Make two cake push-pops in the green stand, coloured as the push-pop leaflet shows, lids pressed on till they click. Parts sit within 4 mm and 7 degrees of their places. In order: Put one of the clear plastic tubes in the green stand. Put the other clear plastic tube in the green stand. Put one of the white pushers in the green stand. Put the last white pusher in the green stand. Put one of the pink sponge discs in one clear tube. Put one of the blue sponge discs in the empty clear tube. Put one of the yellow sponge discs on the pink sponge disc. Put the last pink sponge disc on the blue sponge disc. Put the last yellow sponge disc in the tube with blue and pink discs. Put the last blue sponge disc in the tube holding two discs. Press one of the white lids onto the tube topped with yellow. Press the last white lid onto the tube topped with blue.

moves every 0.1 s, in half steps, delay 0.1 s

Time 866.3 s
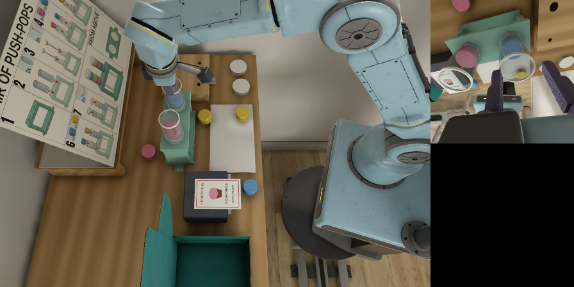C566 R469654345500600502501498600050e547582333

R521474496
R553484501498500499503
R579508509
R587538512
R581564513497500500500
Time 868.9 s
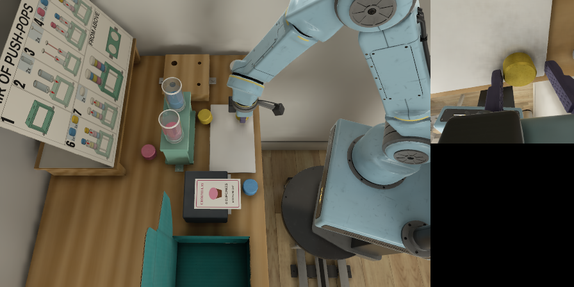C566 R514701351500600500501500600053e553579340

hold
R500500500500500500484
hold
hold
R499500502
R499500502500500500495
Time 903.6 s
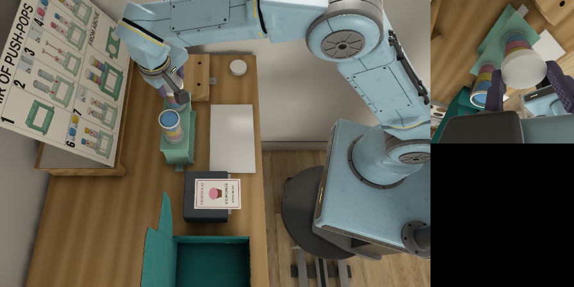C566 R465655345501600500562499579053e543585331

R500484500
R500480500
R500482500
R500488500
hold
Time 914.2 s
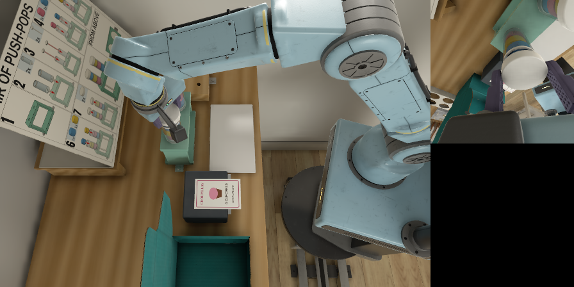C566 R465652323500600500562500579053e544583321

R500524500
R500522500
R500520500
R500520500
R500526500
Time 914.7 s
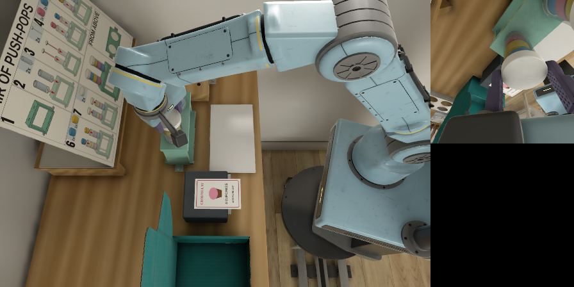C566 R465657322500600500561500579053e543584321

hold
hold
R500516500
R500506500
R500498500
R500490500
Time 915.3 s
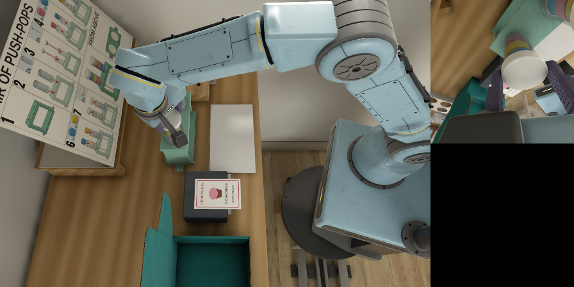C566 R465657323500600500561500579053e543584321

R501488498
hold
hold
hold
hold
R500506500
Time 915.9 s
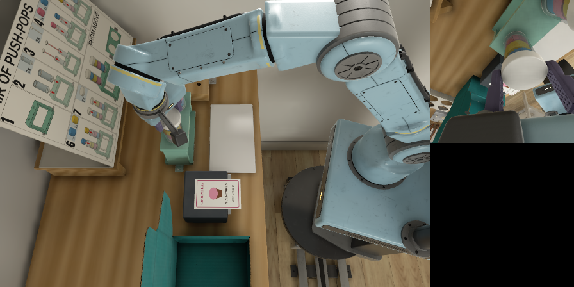C566 R465655322500600499562500579053e544584321

R500510500500500500510
R498508499
hold
hold
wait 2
R498488499
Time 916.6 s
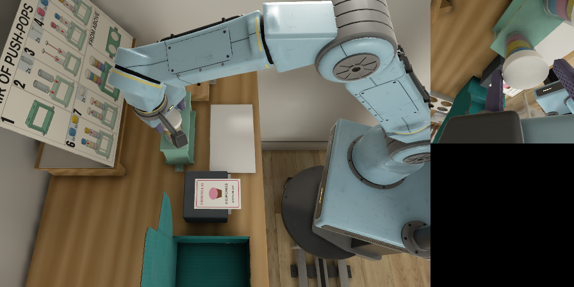C566 R465657322500600499561500579063e543584321

R501472496500500500509
R517452495
R537440496
R561442497
R575456498
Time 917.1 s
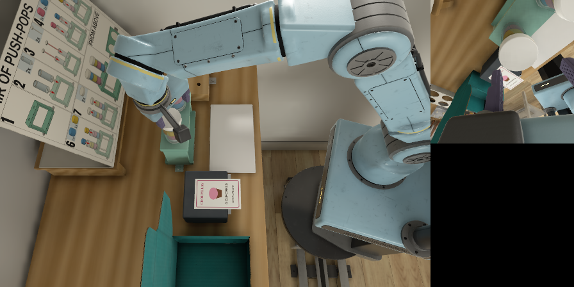C566 R470646321500600499561500579072e552577321

R580464502
R574470502498500499500
R557478502
R538486500
R518496499
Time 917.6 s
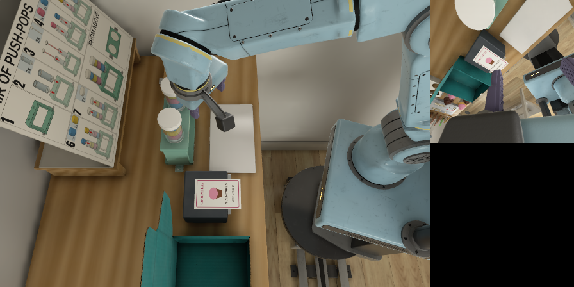C566 R488638322500600499562501579072e569568321

R506498499500500500500
R500500500
hold
hold
hold
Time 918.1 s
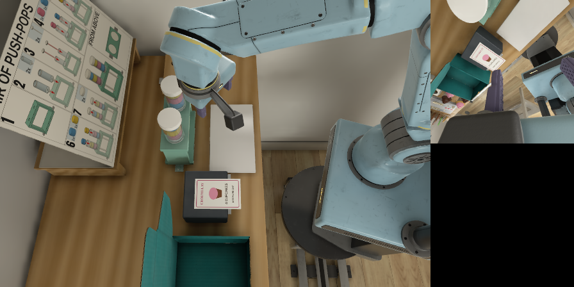C566 R490637322500600499562501579072e569568321

hold
hold
hold
hold
hold
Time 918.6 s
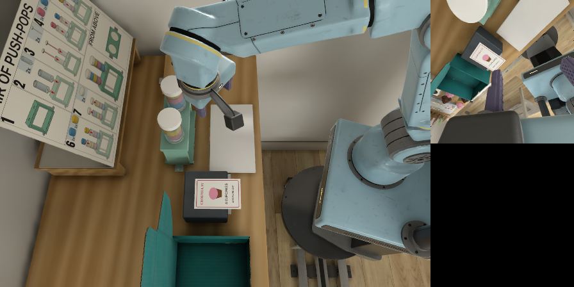C566 R490637322500600499562501579072e569568321

done
